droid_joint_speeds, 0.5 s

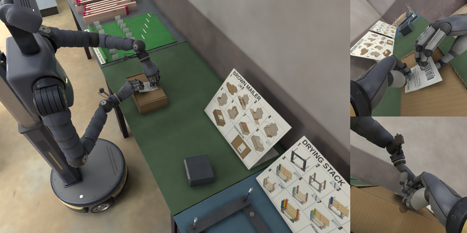R joints -4 15 -48 112 -89 -37 98, 469 13 906, 85 29 -45, 47 -1 88, 23, tips 14 26 124, 21 64 125, 4 64 125, -12 65 121, -28 66 109. L joints 53 28 -59 88 82 -60 -35, 542 13 890, 3 -15 -99, -19 97 -15, 0, tips 14 -50 121, 21 -53 125, 4 -49 123, -12 -51 122, -27 -53 109. Torso joints 697. Base. Camera 261 -1010 1933, 24 57 -79, 92 -39 0

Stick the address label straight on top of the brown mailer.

[-0.08, 0.03, -0.04, 0.06, -0.06, -0.04, 0.01, 0.77, 0.003, 0.004, 0.000, 0.000, 0.000, 0.000, 0.000, 0.000, 0.000, 0.000, 0.000, 0.000, 0.000, 0.000, 0.000, 0.00, 0.00, 0.00, 0.00, 0.00, 0.00, 0.00, 1.00, 0.001, -0.002, 0.000, -0.001, 0.002, -0.001, 0.000, 0.000, 0.000, 0.000, 0.000, 0.000, 0.000, 0.000, 0.000, 0.000, 0.000, 0.000, 0.000]
